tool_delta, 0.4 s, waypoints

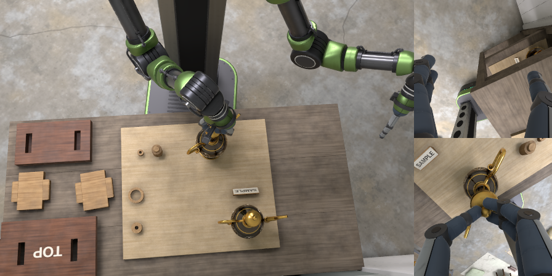R 54 1124 339, -7 100 1, -91 -7 41, 2, tips 0 -9 144, 12 9 145, -12 11 146. L 649 1226 419, 11 99 -6, -49 0 -87, 126, tips 0 75 145, 12 -74 147, -12 -74 147. Base. Camera 1388, 3 96 27, 100 -3 0

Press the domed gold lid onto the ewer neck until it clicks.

R500500512501500500498t500507497i500496498m500493497 L500500500 B499500500
